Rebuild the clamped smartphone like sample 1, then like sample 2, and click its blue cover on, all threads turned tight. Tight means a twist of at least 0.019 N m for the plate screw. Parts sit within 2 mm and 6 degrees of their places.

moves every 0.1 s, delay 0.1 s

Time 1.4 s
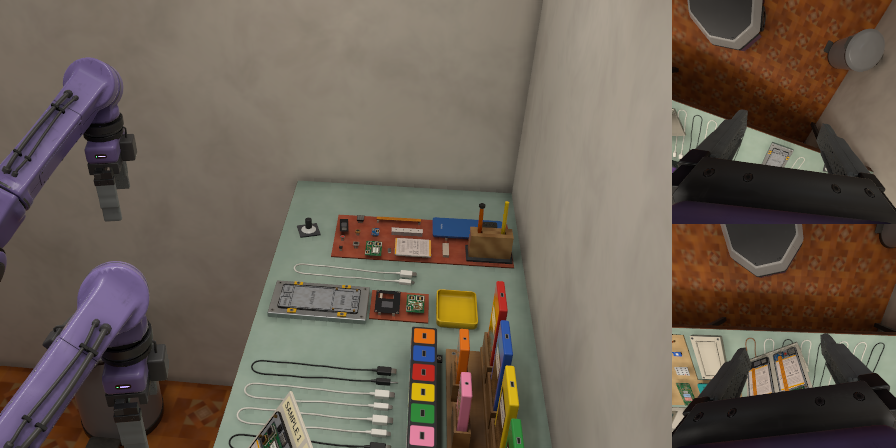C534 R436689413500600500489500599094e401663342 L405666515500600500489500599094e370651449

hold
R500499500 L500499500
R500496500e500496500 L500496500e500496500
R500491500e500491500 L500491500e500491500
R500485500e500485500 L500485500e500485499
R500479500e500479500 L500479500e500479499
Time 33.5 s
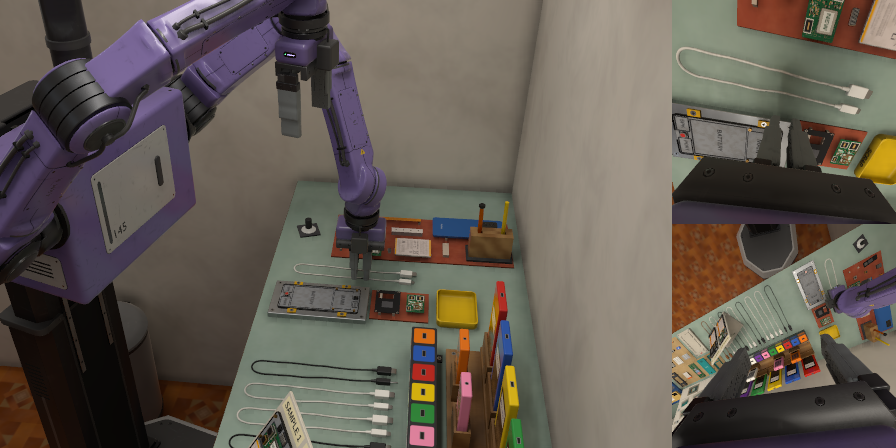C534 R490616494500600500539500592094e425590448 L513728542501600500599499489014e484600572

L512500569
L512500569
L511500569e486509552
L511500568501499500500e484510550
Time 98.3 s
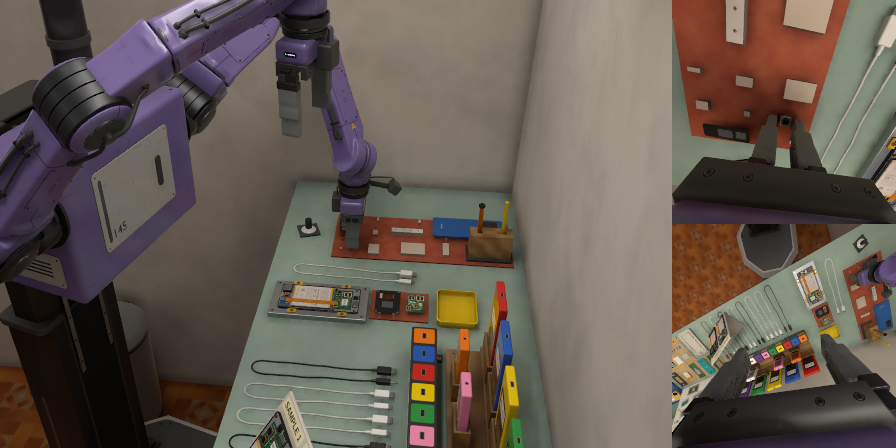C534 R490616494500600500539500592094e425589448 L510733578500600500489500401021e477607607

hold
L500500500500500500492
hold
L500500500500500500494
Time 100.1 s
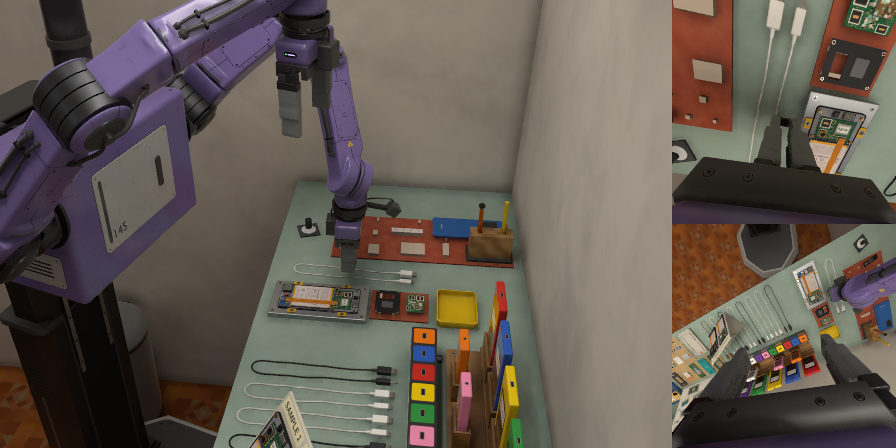C534 R490616494500600500539500592094e425590448 L507728546500600501489501401013e483602586

L495508462
L498510479
hold
L500504497
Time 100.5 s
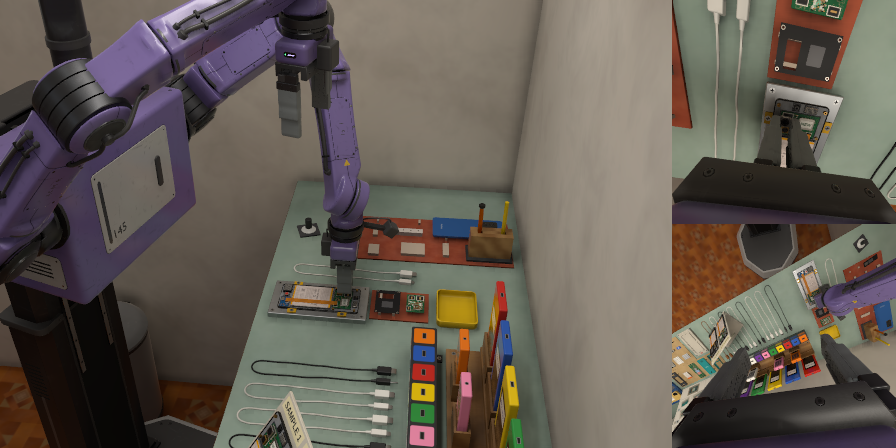C534 R490616493500600500539500592094e425590448 L505730533500600500489500401013e486603574

hold
hold
hold
L500501500
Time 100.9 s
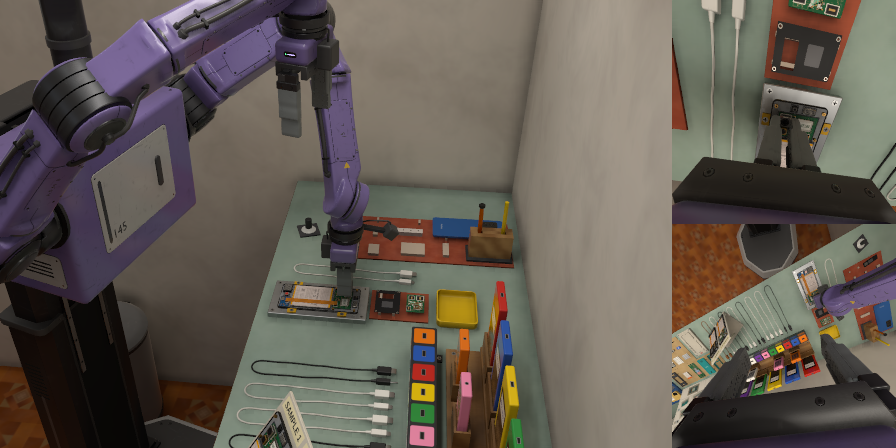C534 R490616494500600500539500592094e425590448 L505731533500600500489500401013e487604573

L500502500
hold
L500502500
L500502499
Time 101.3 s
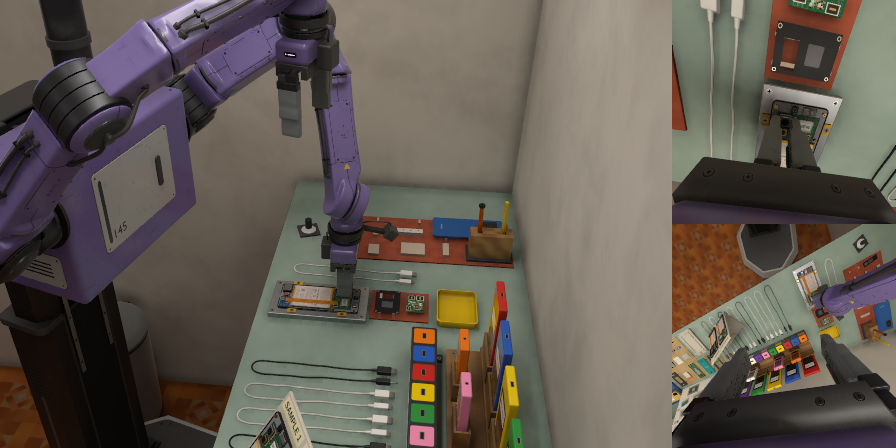C534 R490616494500600500539500592094e425590448 L505731533500600500489500401013e487604572

L500502499
L500502500
L500501500
hold
hold
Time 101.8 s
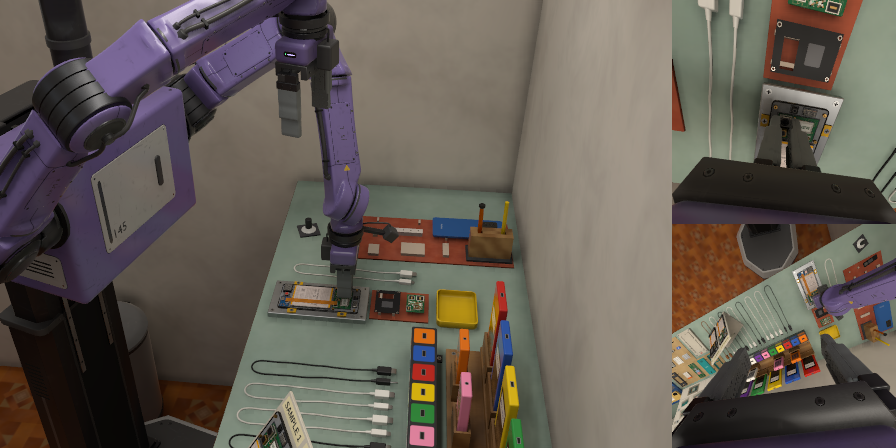C534 R490616494500600500539500592094e425590448 L505732533500600500489500401013e487605572

L500500500500500500510
L500500500500500500505
hold
hold
L500499500
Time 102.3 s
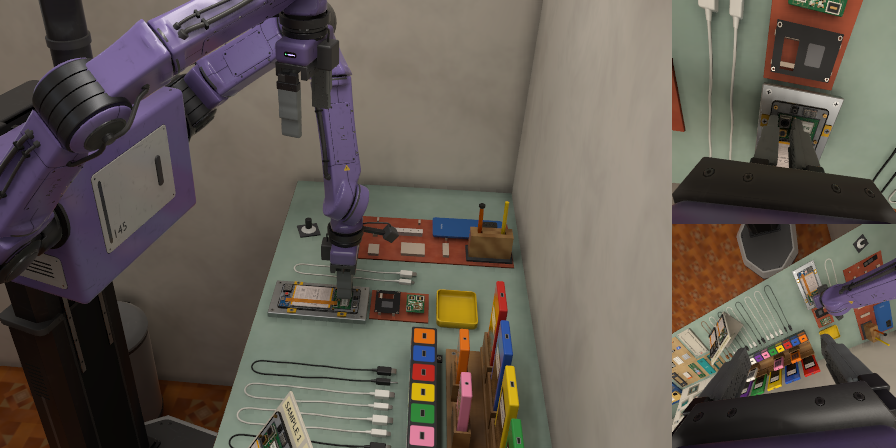C534 R490616494500600500539500592094e425590448 L505732533500600500489500401018e487605572

L501496500
L503494499
L505493499
L505495499
hold
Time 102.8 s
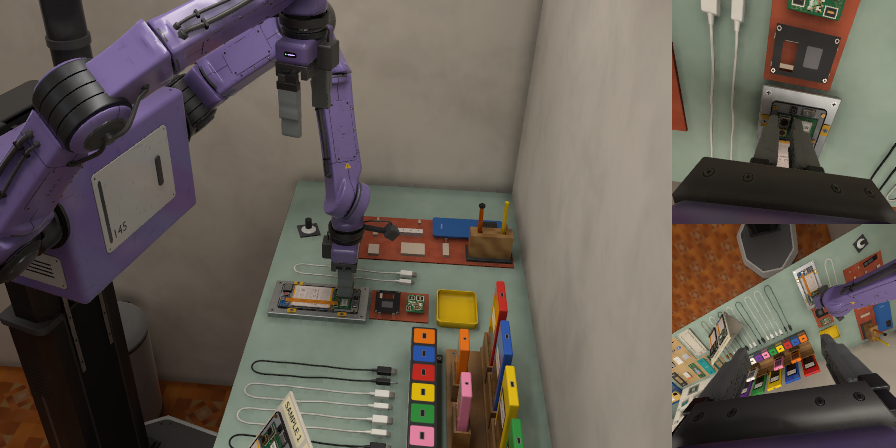C534 R490616494500600500539500592094e425590448 L506730533500600500489500401018e487604573

hold
hold
hold
L500500500500500500482
hold
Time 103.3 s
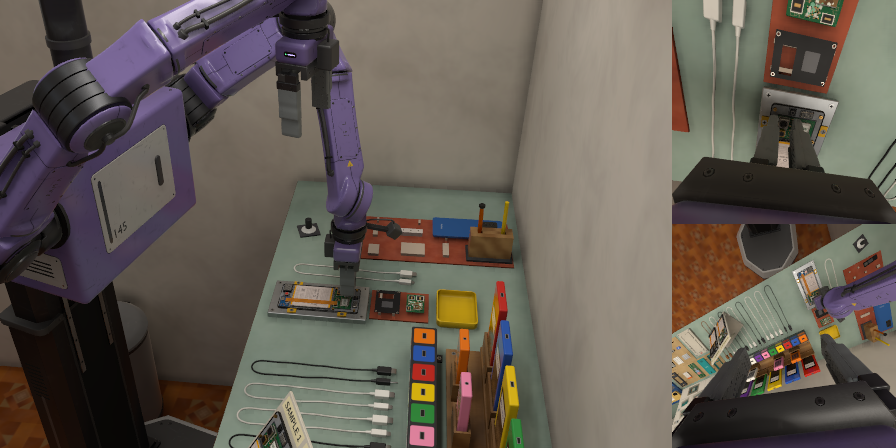C534 R490616494500600500539500592094e425590448 L507730533500600500489500401018e487604574

hold
hold
L500501500
L500503500
L500504500
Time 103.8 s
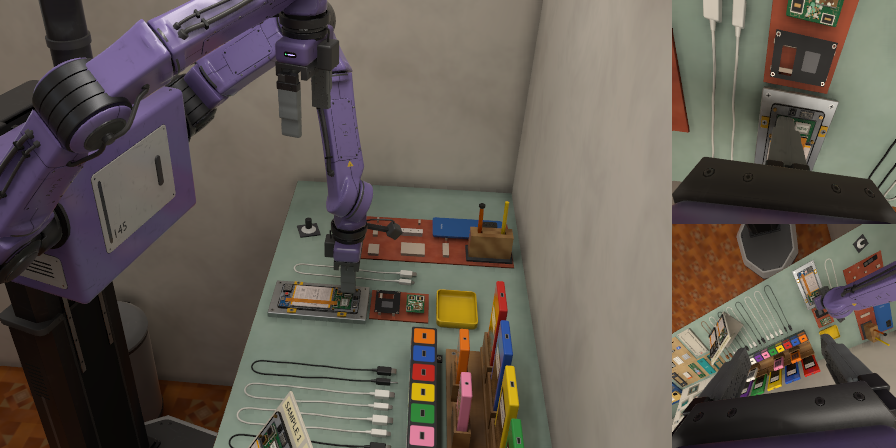C534 R490616494500600500539500592094e425590448 L507730533500600500489500401000e487604574

L500504500
L500503500
L500503500
L500503500
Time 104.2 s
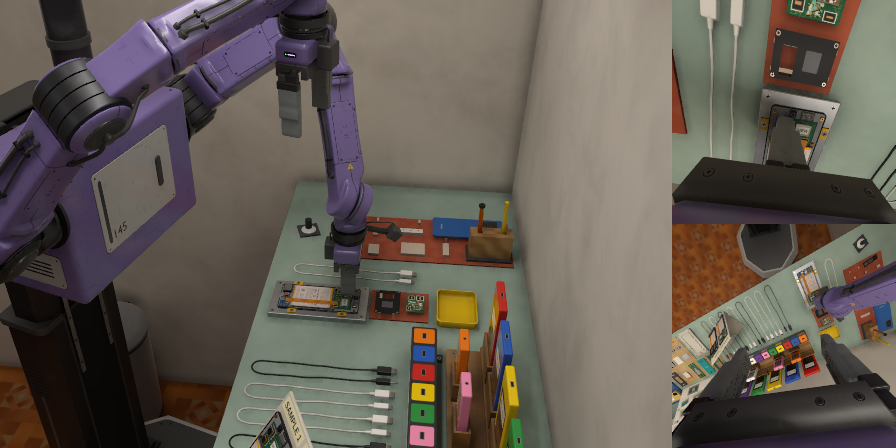C534 R490616494500600500539500592094e425590448 L507731533500600500489500401000e487605573

L500504500
L500506500
L500507501
L500507500
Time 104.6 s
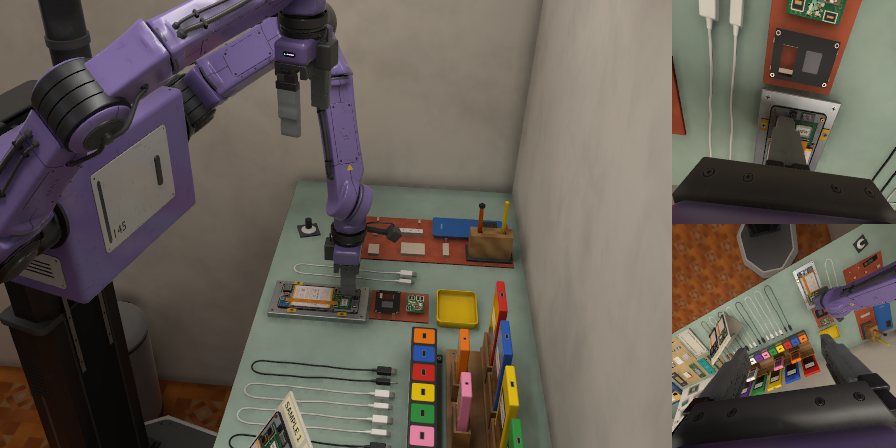C534 R490616494500600500539500592094e425590448 L507732533500600500489500401000e488605573

hold
hold
L500505500
L500503500
L500501500
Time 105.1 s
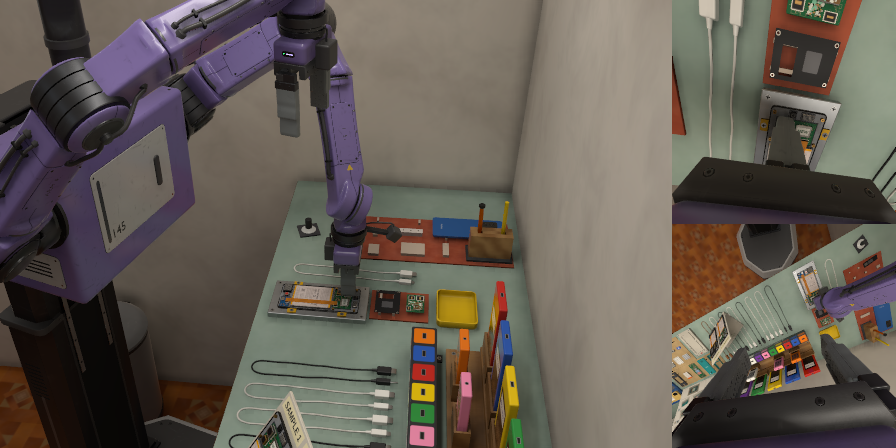C534 R489616494500600500539500592094e425590448 L507732533500600500489500401000e488606572

hold
hold
hold
L500495503500497500528
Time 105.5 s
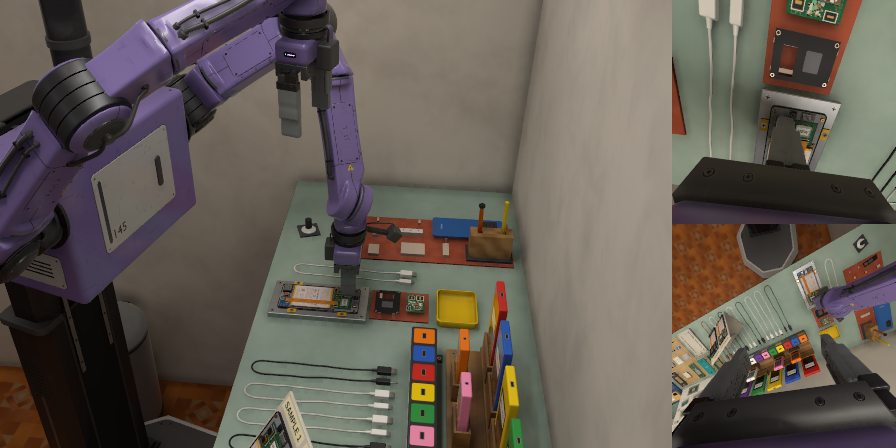C534 R490616494500600500539500592094e425590448 L507732533500600500489500401000e488605573

L499489509500493500500
L499488522500483501500
L498490536500473503500
L497495547500464504500
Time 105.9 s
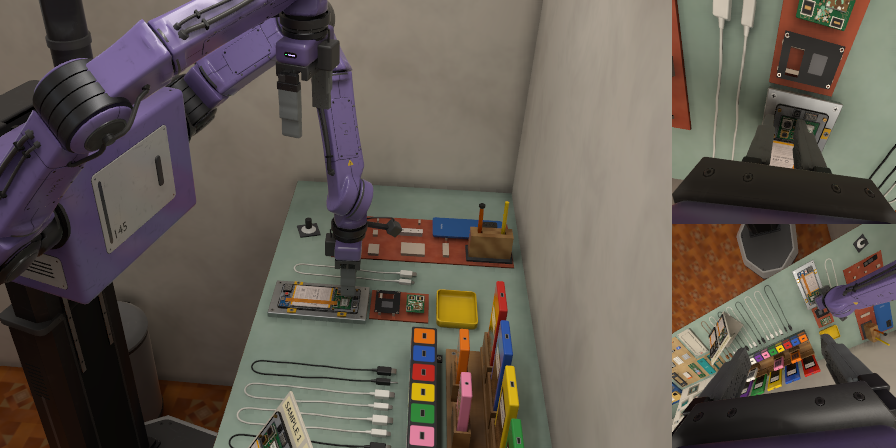C534 R490616493500600500539500592094e425590448 L507729535500600500495500400028e486603575

L497498553499460504500
L497500555499458504500
L497500555498458504500
L497500555498458504500
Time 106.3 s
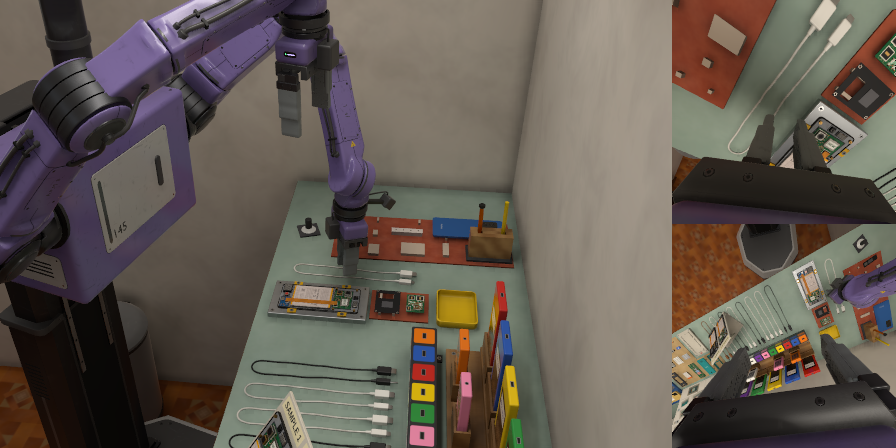C534 R490616494500600500539500592094e425590448 L506728550496600498535499406028e482600584

L497500555498458503500
L497500555497458503500
L498500555497458503500
L499500555497458502500
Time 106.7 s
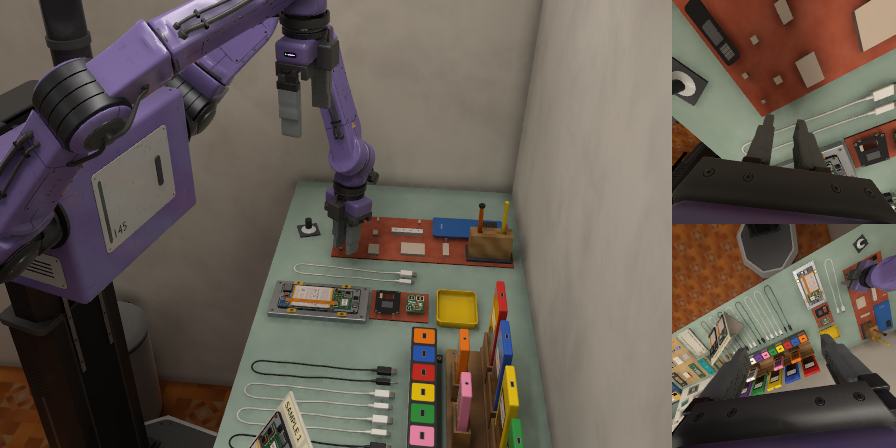C534 R490616494500600500539500592094e425590448 L505728568495600493573499432028e477599596

L499500555497458502500
L499501553497460502500
L499501549497463501500
L499504538497471501500
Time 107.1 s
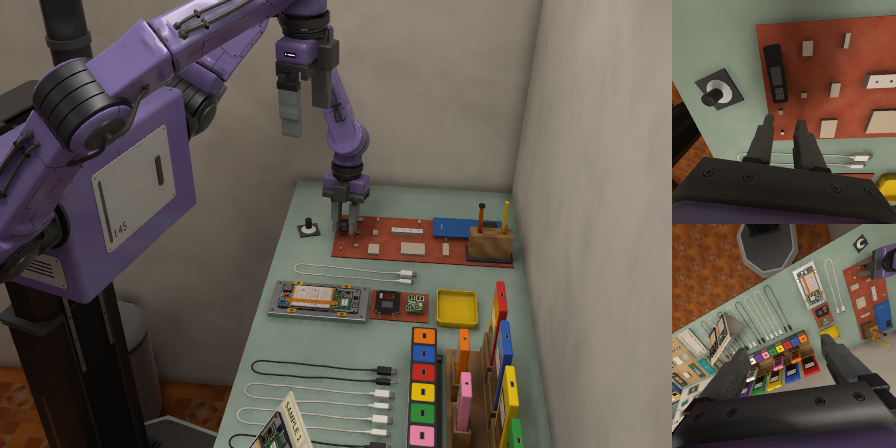C534 R490616494500600500539500592094e425590448 L505728585497599486596499472028e470600608

L500505527498480500500
L500505514
hold
L500501502
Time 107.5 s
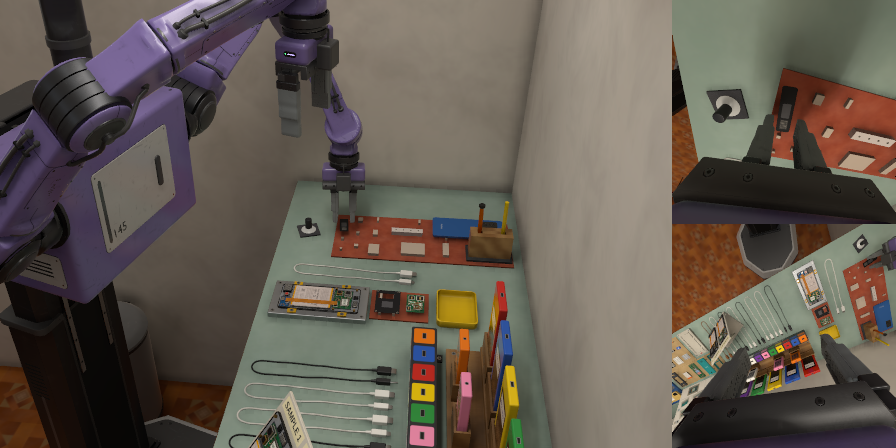C534 R490616494500600500539500592094e425590448 L505729595501599483600499499028e465601614

hold
hold
hold
L500503500
L500506500
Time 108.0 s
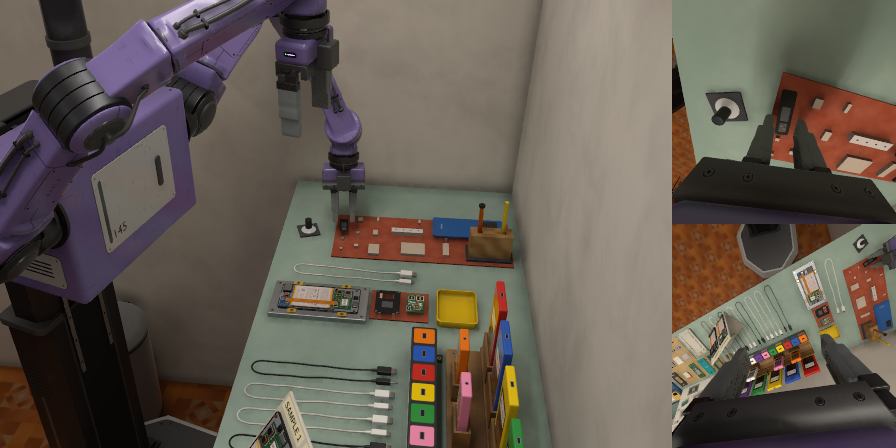C534 R490616494500600500539500592094e425590448 L505730596501599483600499499028e465602614

L500510500
L500511499500499500500
L500510499
L500508499
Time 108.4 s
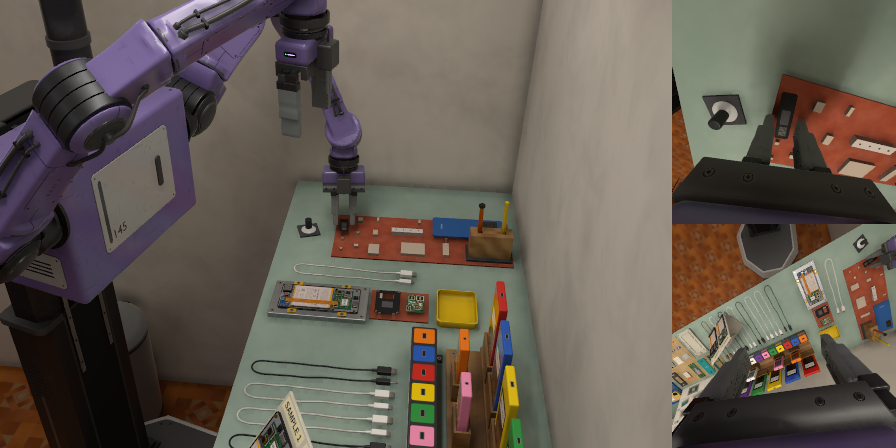C534 R490616494500600500539500592094e425590448 L505732596501599483600499499028e467603614

L500505500
hold
hold
hold
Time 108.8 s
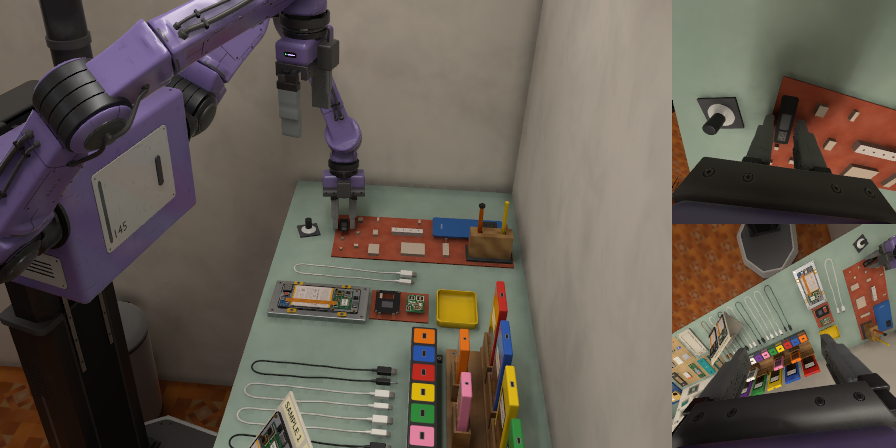C534 R490616494500600500539500592094e425590448 L505734596501599483600499500028e468605614

L500500500500500500492
hold
L500499500500500500492
hold
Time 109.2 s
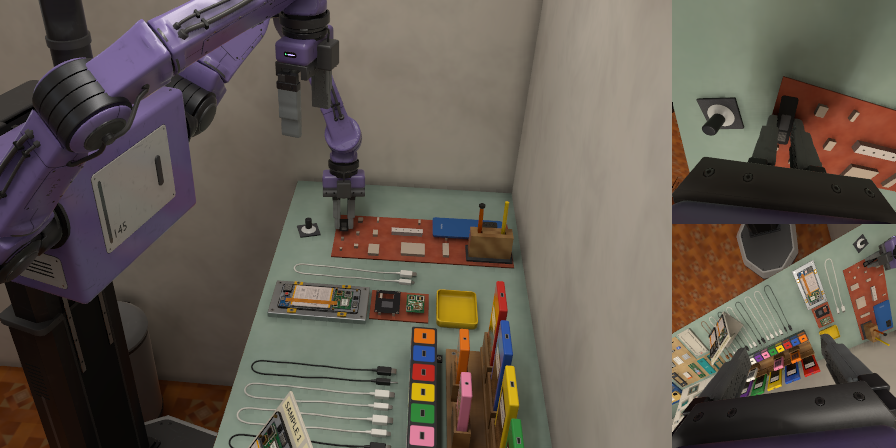C534 R490616494500600500539500592094e425590448 L505734596501599483600499500020e468605614

L500499500500500500492
Le499501502
Le495504508
Le491507514
L500498499500499500500e488507516
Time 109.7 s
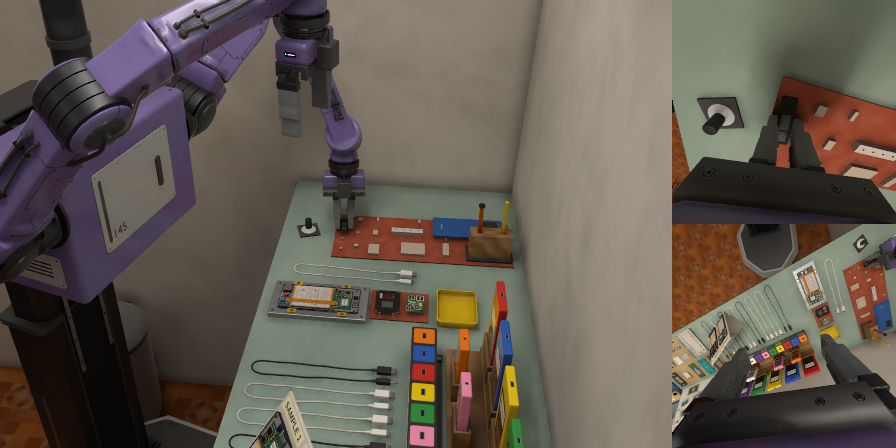C534 R490616494500600500539500592094e425590448 L505734596501599483600499500019e468605615

L500491499501494500500e486500511
L499484494501487500500
L497482485502474500500
L494484475502464501500
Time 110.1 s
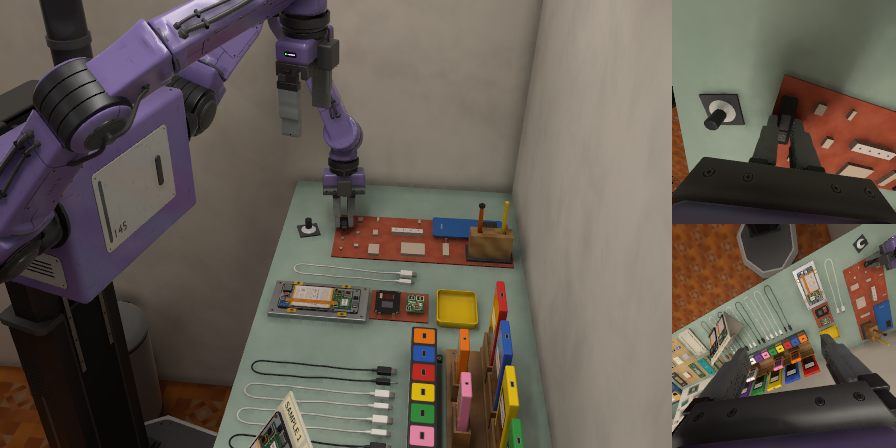C534 R490616494500600500539500592094e425590448 L505732596502599484600499505019e464605618

L493489468502457501500
L492494464502454502500
L492497463502453502500
L491499463501453502500
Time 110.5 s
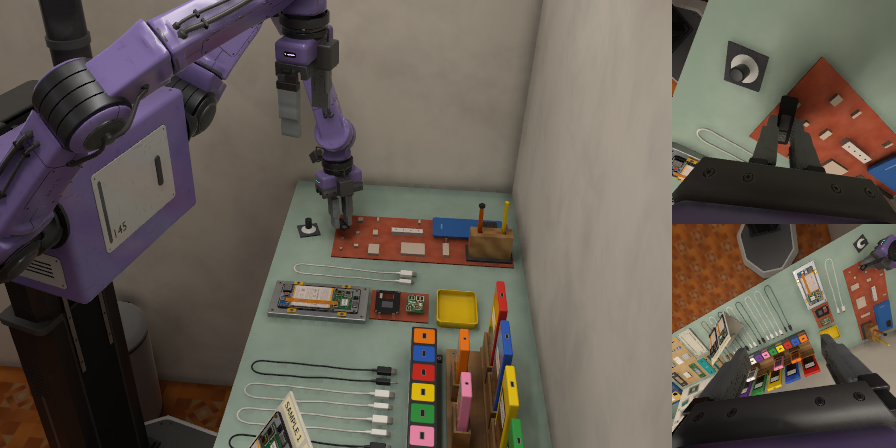C534 R490616494500600500539500592094e425590448 L503728587507599488589499545019e468596604

L490500463501453501500
L488500463501453502500
L487500464501453502500
L485500464501453503500
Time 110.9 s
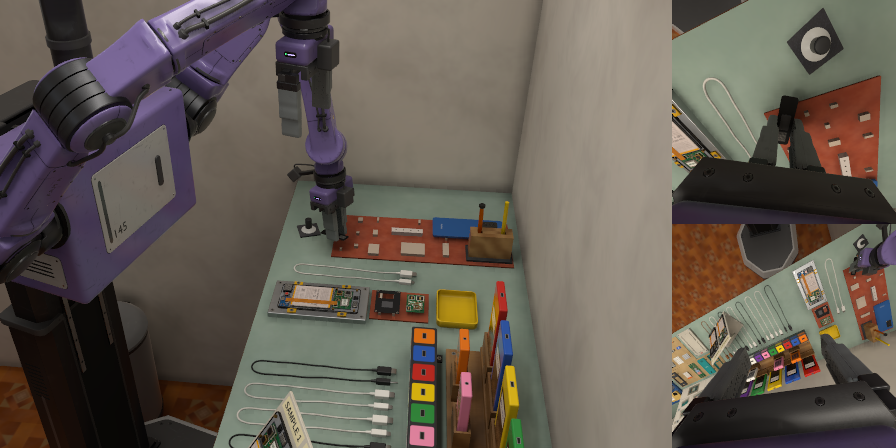C534 R490616494500600500539500592094e425590448 L500728575510599495555499584019e474592582

L484500465500453502500
L482501465500453502500
L481500466499454502500
L480500466499454503500
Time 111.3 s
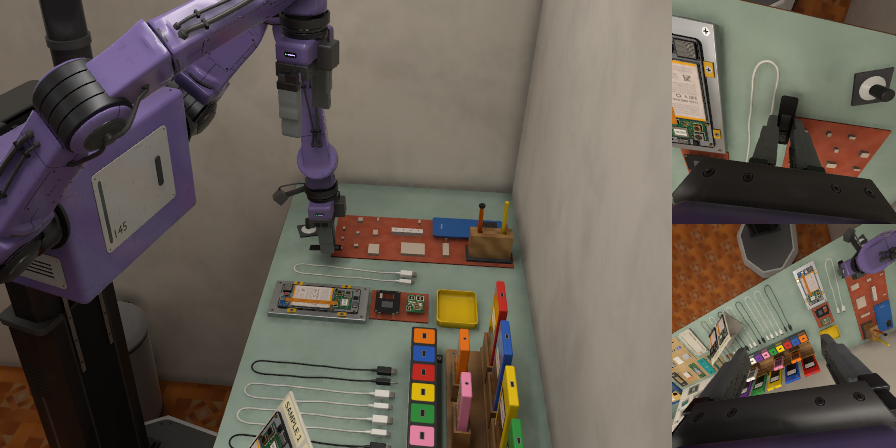C534 R490616494500600500539500592094e425590448 L496728564509600500506499600019e474591564

L479500467498453503500
L478500467498453502500
L477500467498453502500
L477500467498453502500
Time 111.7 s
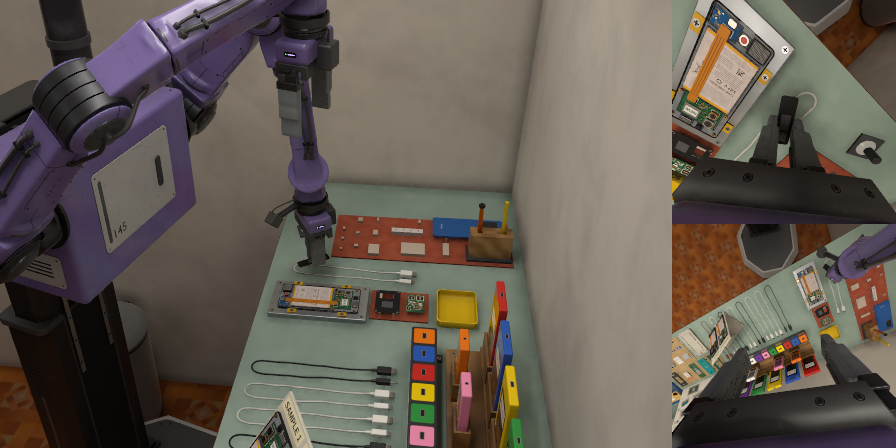C534 R490616494500600500539500592094e425590448 L489728554505600503456499590019e470590551

L477500467498453502500
L477501466497453502500
L477502466497453502500
L479504469497456501500
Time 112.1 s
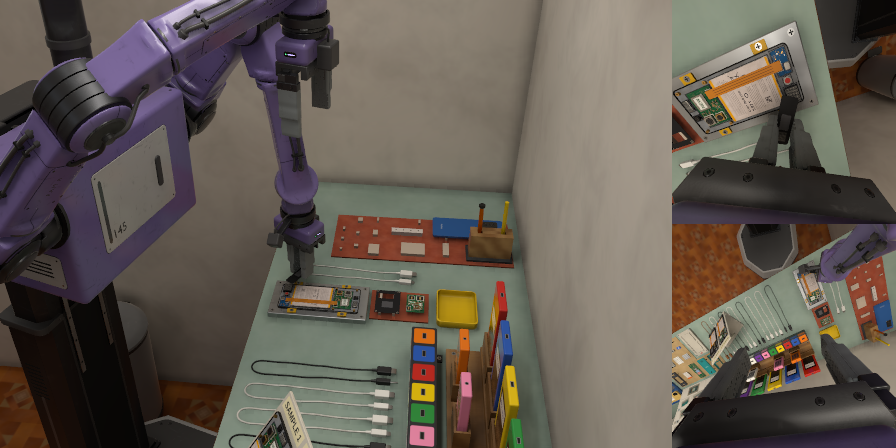C534 R490616494500600500539500592094e425590448 L482728543502600503418500557019e464591540

L484507476498464501500
L489509484498474500500
L494508491499485500500
hold
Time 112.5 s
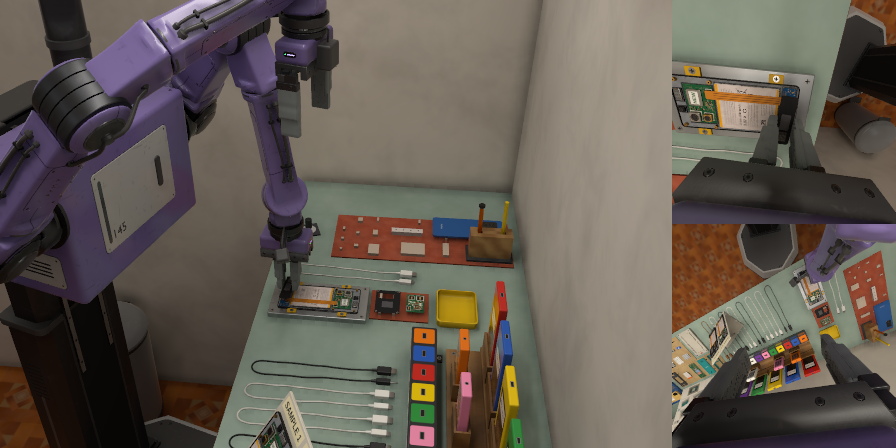C534 R490616493500600500539500592094e425590448 L476730535500600501402500517019e460592534

hold
hold
hold
hold
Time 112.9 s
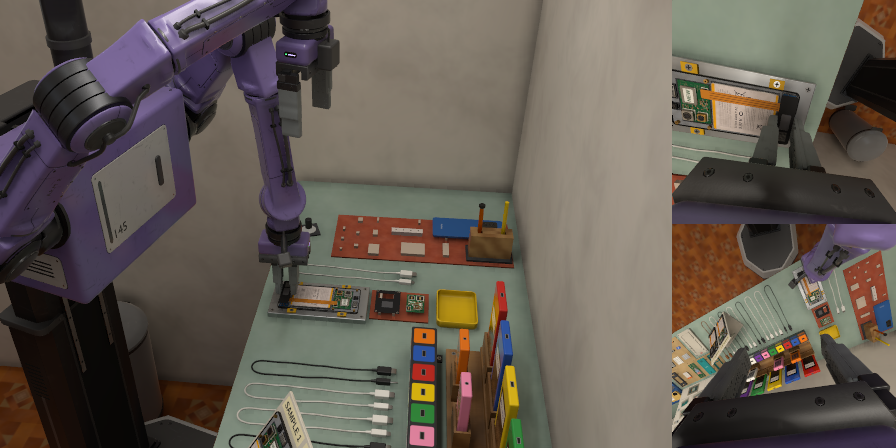C534 R490616494500600500539500592094e425590448 L476731534500600501401500511019e462593534

Le504499505
hold
Le508499509
hold
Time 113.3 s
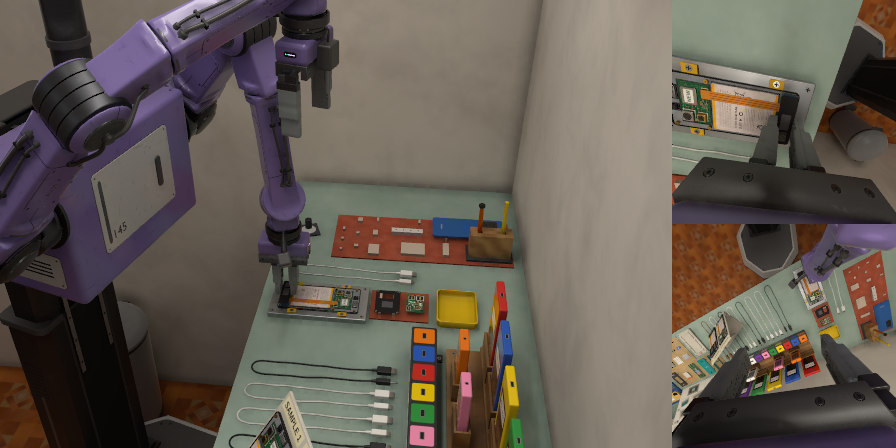C534 R490616494500600500539500592094e425590448 L475731534500600501401500511019e463593535

hold
L500501500501499500500e502501500
L500503500503499500500e499503494
L500504500e498504493
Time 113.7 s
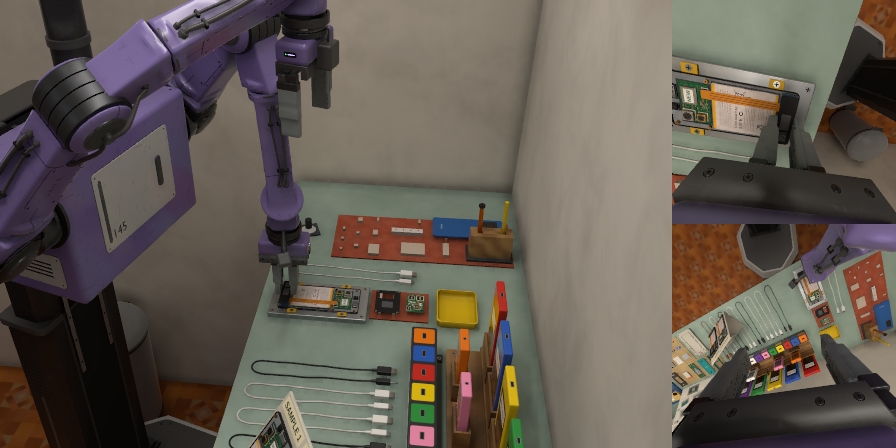C534 R490616494500600500539500592094e425589448 L476731534500600501401500511019e464593537

Le499504494
L500502500
L500502501
hold
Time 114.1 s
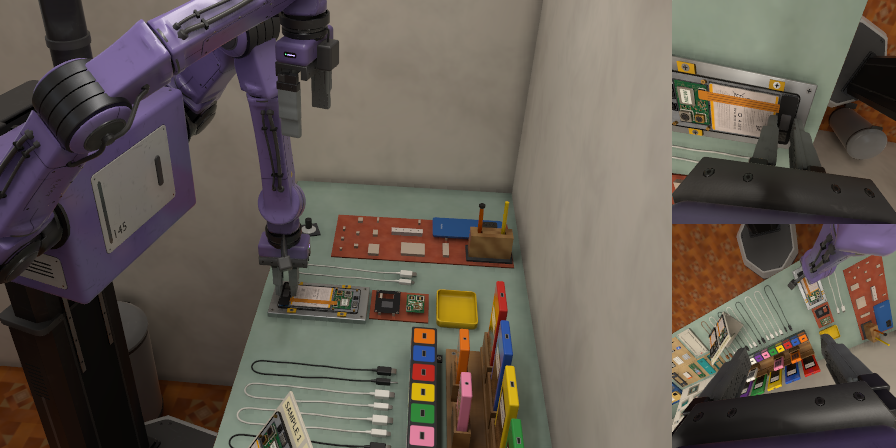C534 R490616494500600500539500592094e425590448 L476732534500600503401500511019e464594535

L500502501
hold
hold
L500502500500500499510
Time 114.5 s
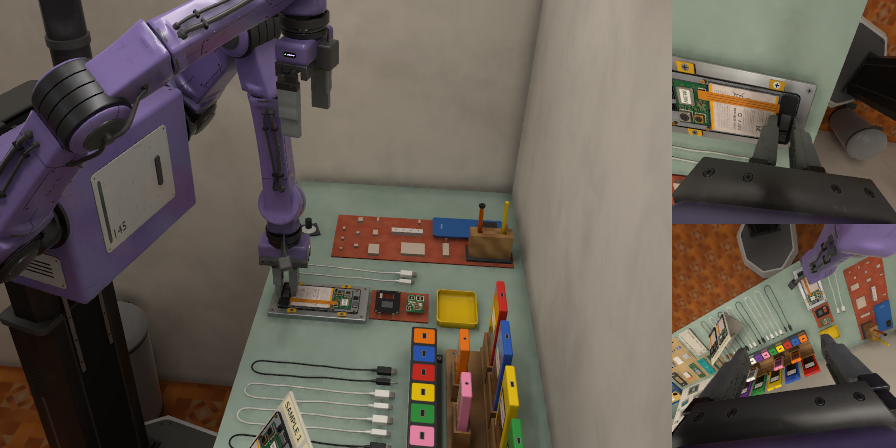C534 R490616494500600500539500592094e425590448 L476732534500600503401500511019e464594535

L500502500500500499505
L503502500
hold
L501500500
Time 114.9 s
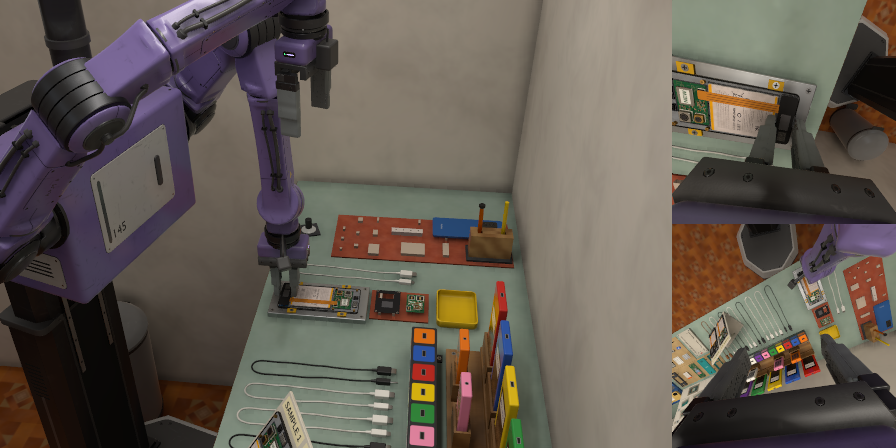C534 R490616494500600500539500592094e425590448 L475732534501600503401500511024e465594535

L500497499
L500494497499500500500
L500492495498500501500
L500493495497500501500
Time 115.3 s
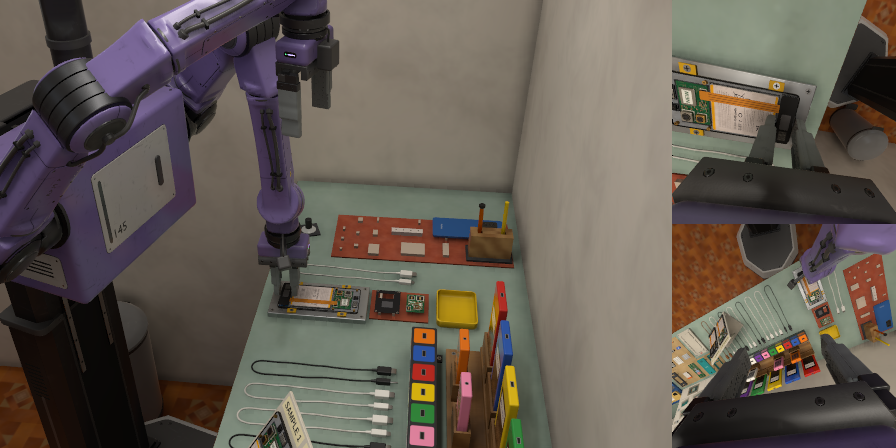C534 R490616494500600500539500592094e425590448 L475731533501600502401501511024e464593535

L500496496
L500498498
hold
hold
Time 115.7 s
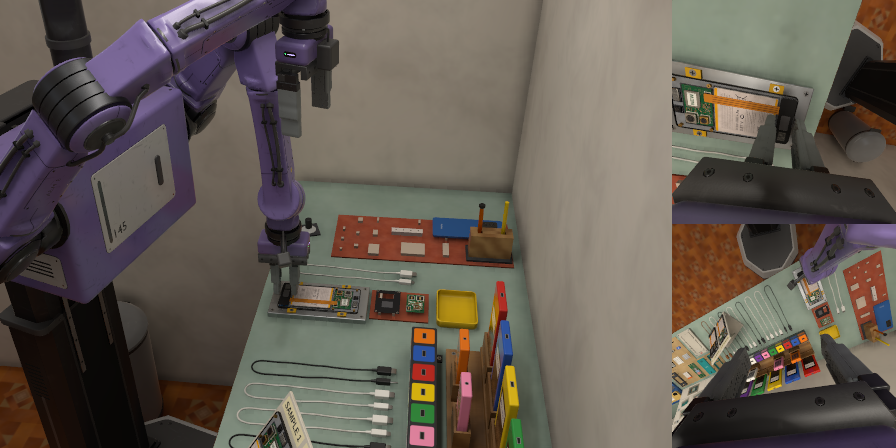C534 R490616494500600500539500592094e425590448 L475730532500600500401500511024e464592538

hold
L500500500500500500476
hold
L500500500
hold
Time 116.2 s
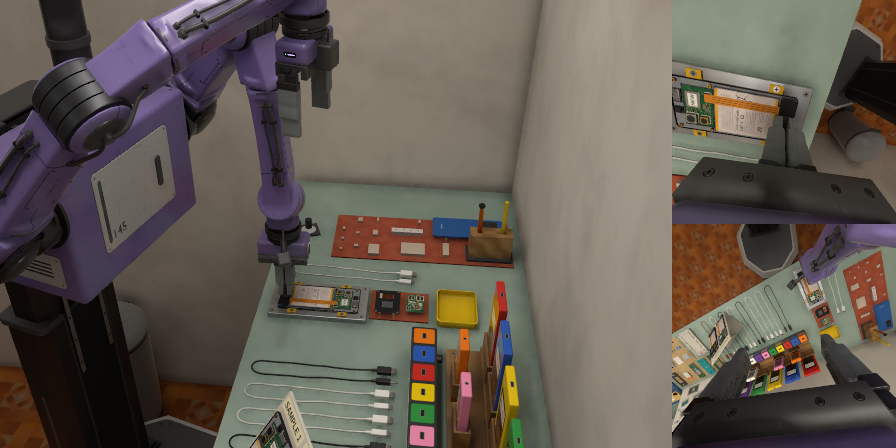C534 R490616494500600500539500592094e425590448 L475730532500600500401500511000e463592538

hold
L499502500
L499504500
L500505500
L500504500
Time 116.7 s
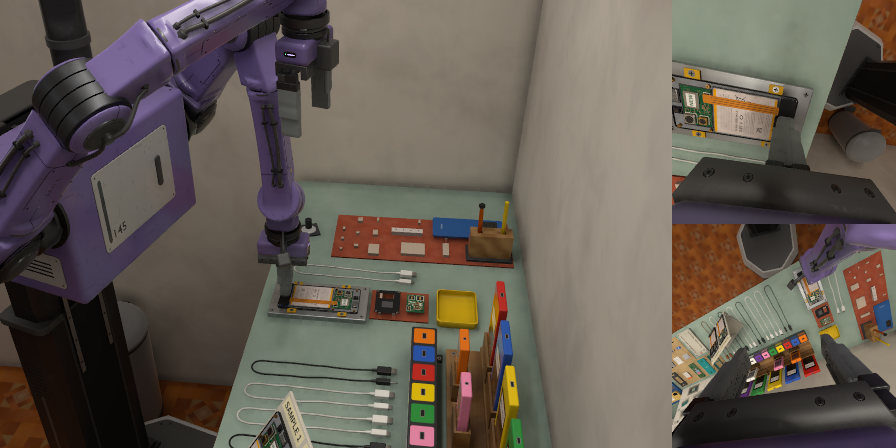C534 R490616494500600500539500592094e425590448 L475730532500600500401500511000e464592538

L500503500
L500503500
L500504500
L500505500
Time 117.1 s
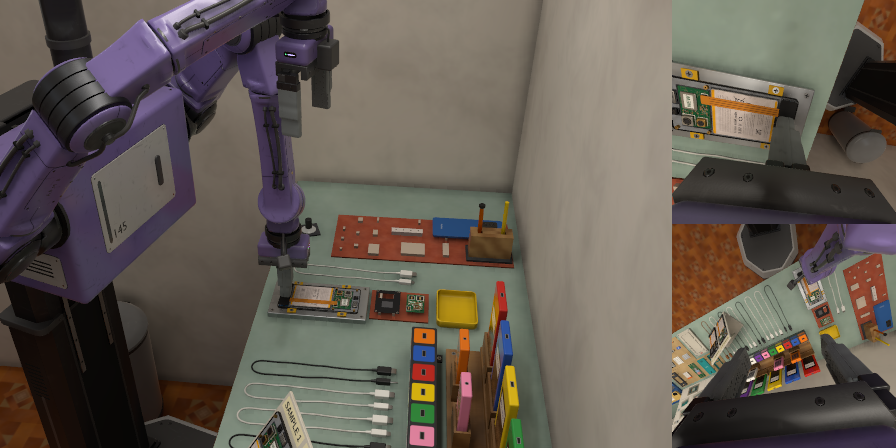C534 R490616494500600500539500592094e425589448 L475731532500600500401500511000e465593537

L500506500
L500507500
hold
L500506500500500500500
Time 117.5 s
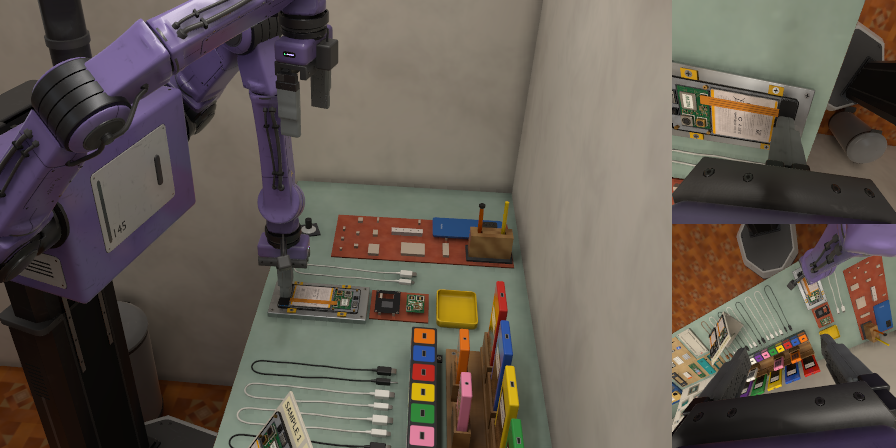C534 R490616494500600500539500592094e425589448 L475732532500600500401500511000e466593537

L500505500
L500503500
L500502500
L500501500
hold
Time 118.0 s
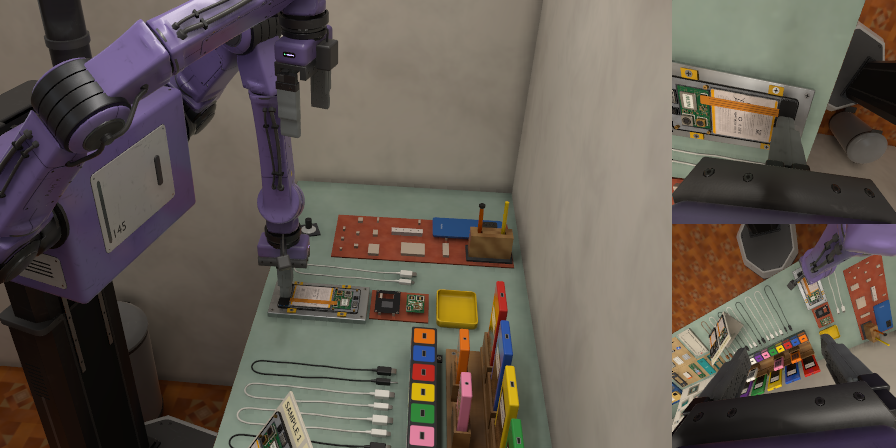C534 R490616494500600500539500592094e425590448 L475732532500600500401500511000e465593537

hold
hold
L503495500500500500540
L508490499500500500540
L522489499500500500540
